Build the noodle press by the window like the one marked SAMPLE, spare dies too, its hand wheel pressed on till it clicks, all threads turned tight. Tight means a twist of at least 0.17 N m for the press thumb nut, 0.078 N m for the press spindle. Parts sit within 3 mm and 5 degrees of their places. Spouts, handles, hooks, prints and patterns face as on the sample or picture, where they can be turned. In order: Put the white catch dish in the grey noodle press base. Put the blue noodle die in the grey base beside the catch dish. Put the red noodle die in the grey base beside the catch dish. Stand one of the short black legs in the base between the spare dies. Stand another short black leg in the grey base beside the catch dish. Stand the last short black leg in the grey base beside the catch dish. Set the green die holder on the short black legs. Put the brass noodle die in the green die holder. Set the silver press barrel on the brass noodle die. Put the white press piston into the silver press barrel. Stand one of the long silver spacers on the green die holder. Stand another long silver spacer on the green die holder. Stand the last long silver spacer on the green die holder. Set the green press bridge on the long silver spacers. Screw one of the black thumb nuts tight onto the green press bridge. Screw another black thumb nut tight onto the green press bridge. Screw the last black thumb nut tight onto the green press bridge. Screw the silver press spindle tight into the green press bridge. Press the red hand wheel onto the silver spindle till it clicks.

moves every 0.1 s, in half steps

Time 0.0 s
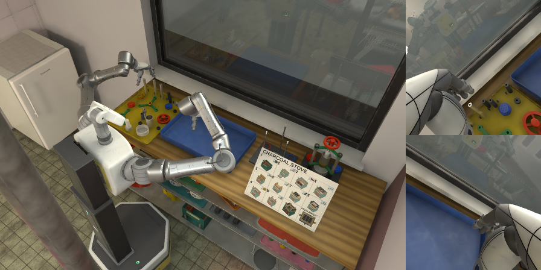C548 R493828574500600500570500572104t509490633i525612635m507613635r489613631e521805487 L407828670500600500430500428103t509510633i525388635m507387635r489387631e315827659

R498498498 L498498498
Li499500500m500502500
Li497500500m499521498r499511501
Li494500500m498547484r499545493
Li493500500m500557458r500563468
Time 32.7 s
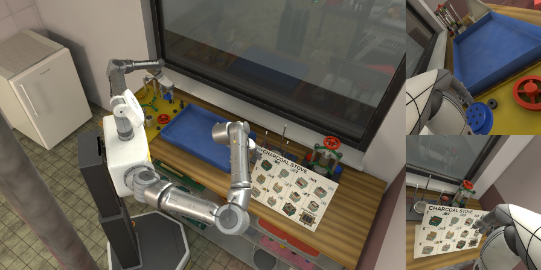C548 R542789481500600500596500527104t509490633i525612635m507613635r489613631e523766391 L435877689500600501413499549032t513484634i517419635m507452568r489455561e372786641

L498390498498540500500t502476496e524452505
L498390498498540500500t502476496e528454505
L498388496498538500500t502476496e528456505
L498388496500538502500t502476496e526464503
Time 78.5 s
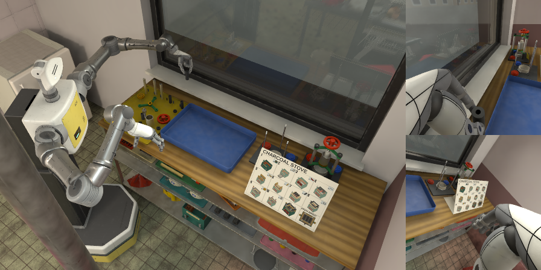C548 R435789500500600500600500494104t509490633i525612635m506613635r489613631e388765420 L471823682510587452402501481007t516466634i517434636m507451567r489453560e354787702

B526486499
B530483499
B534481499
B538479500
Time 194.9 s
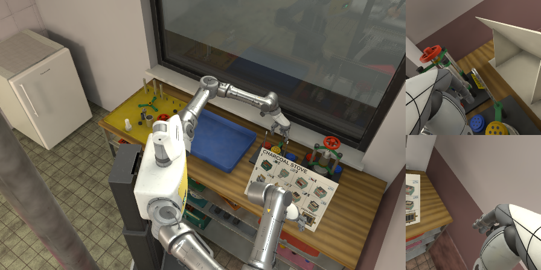C548 R574789403500600500600500491104t509490633i525612635m506613635r489613631e523765326 L605852571495600493417500556044t512491634i517408636m506453580r489457571e502790606

L442416514505496494500
L426428518504496496500
L413446523506496497500
L407462524506496497500
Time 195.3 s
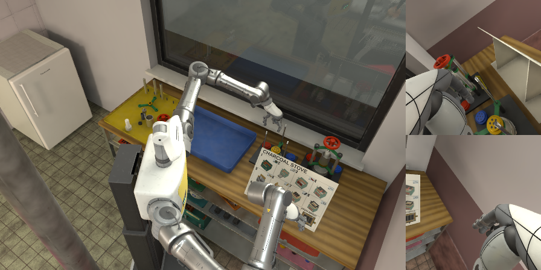C548 R573789403500600500600500491104t509490633i525612635m506613635r489613631e523766326 L591837575499600497416500554044t512491634i517407636m506453580r489457571e487767608

L407474524504498498500
L417482521502498498500
L438488517
L460492514500498500500
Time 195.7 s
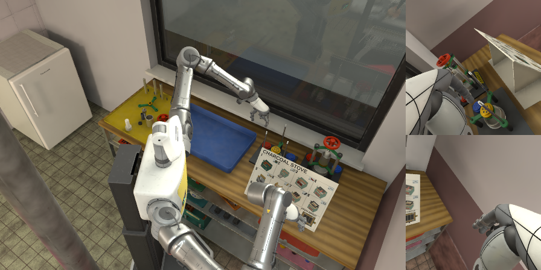C548 R573789402500600500600500491104t509490633i525612635m506613635r489613631e523766326 L575833579501600500415501552044t512491634i517407636m506453580r489457571e477741600

L479496508
L492498503
hold
hold
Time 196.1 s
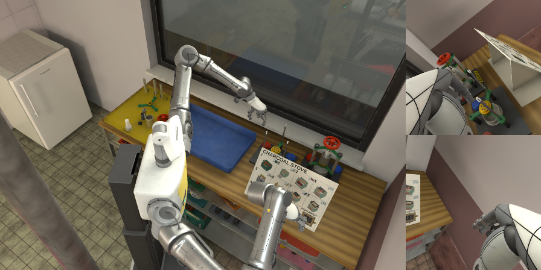C548 R574789403500600500600500491104t509490633i525612635m506613635r489613631e523766326 L572833581501600500414501551044t512491634i517407636m506453580r489457571e476739599

B499500502
B494502512
B485504528
B476507545
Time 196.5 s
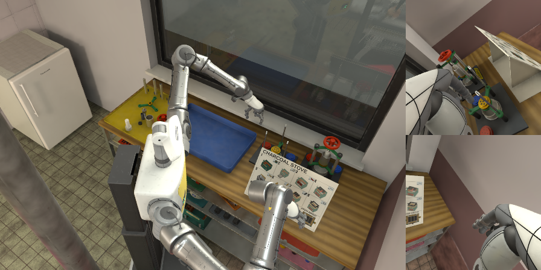C548 R574790408499600500600501495104t509490633i525612635m506613635r489613631e525766330 L566833585500600500412500548044t512491634i517407636m506453580r489457571e468739601

B468509557
B464510565
B463509567
B466508565
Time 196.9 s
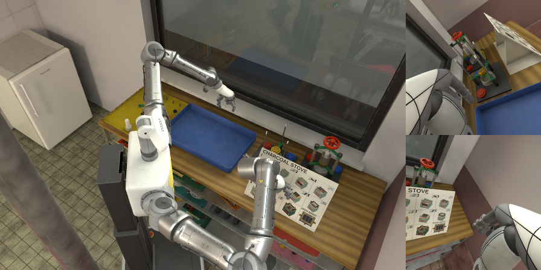C548 R565788438500600500599500513104t509490633i525612635m506613635r489613631e533766351 L525833611501600500405501532044t512491634i517407636m506453580r489457571e427739607

B470508556
B477506543
B486504526
B494502513
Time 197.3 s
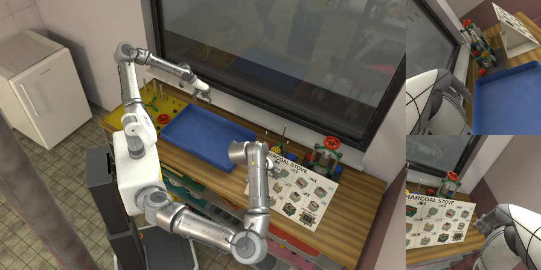C548 R557789457500600500597500526104t509490633i525612635m506613635r489613631e537766367 L495833623501600500402501519044t512491634i517407636m506453580r489457571e399739607

B494505514
B487510529
B479515546
B473519558
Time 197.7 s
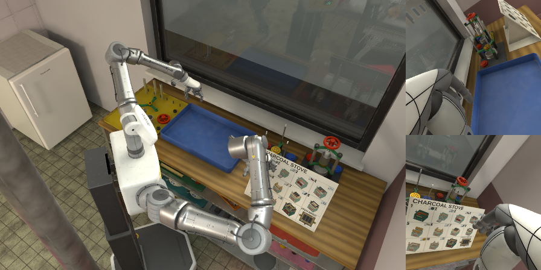C548 R554790469499600500594501534104t509490633i525612635m506613635r489613631e538766379 L479833630500600500401500511044t512491634i517407636m506453580r489457571e381739607

B469522565
B468522568
B471520564
B476517554
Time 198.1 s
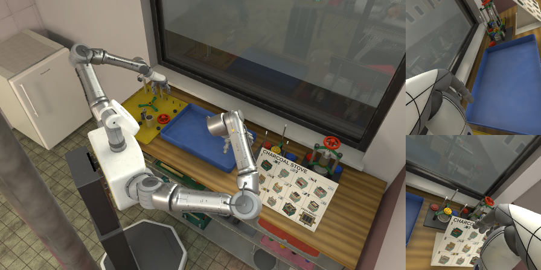C548 R532788501500600499586500551104t509490633i525612635m506613635r489613631e537766409 L428833645501600500400501492044t512491634i517407636m506453580r489457571e339739602

B482514541
B489508524
hold
hold
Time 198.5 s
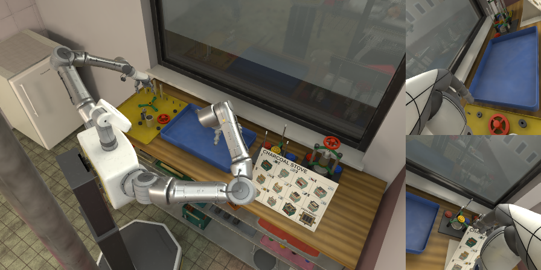C548 R523789512500600499582500558104t509490633i525612635m506613635r489613631e535766420 L407833647501600500401501484044t512491634i517407636m506453580r489457571e323739598

hold
hold
hold
hold
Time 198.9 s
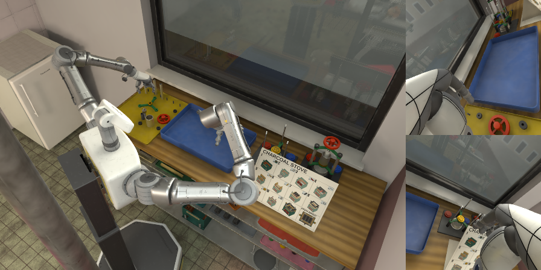C548 R525789512500600500582500558104t509490633i525612635m506613635r489613631e535766421 L409833647501600500401501484044t512491634i517407636m506453580r489457571e323739598

hold
hold
hold
Re502494498 L498516496e502504516
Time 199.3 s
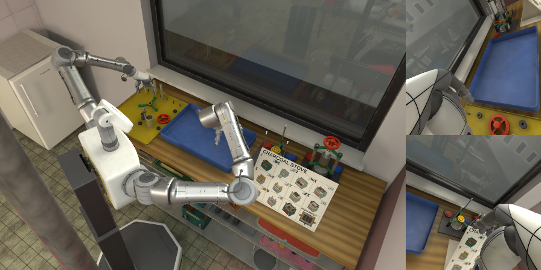C548 R524789512500600500582500558104t509490633i525612635m506613635r489613631e535766421 L409833647501600500401501484044t512491634i517407636m506453580r489457571e323739598

L496536498e504514523
R496498498 L496562498
L496584498
L496594500
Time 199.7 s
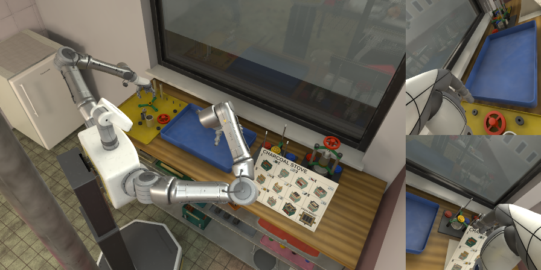C548 R524789512500600500582500558104t509490633i525612635m506613635r489613631e536765420 L408845647500600500401500484044t512491634i517407636m506453580r489457571e324745603

L496598500
L496598498
L496598498
L496594498
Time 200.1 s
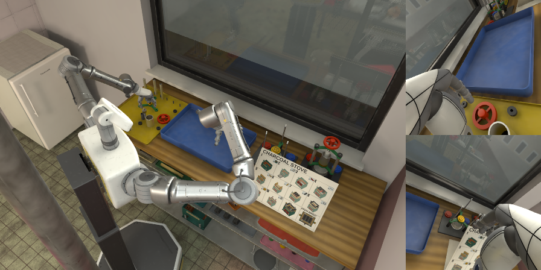C548 R524789512500600500582500558104t509490633i525612635m506613635r489613631e536765420 L408867647500600499401500484044t512491634i517407636m506453580r489457571e322763610

L496586498
L496566498
L498544498
L498520498
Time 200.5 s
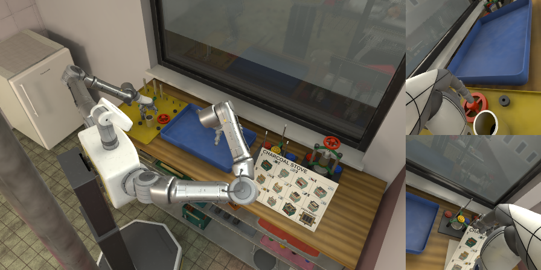C548 R524789512500600500582500558104t509490633i525612635m506613635r489613631e536765420 L407882647501600500401500484044t512491634i517407636m506453580r489457571e320778612

L498504498
hold
hold
L500512498500498502500
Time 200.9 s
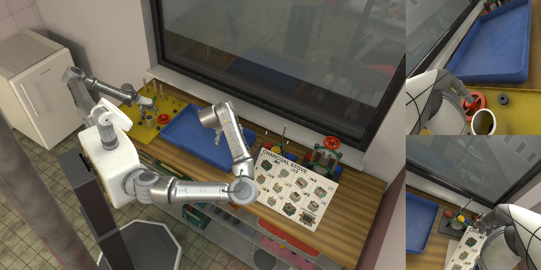C548 R524789512500600500582500558104t509490633i525612635m506613635r489613631e536765420 L407883647501600500401501484044t512491634i517407636m506453580r489457571e320779612

L500528496
L498534496
L498528496
L498518498t501497500i500504500
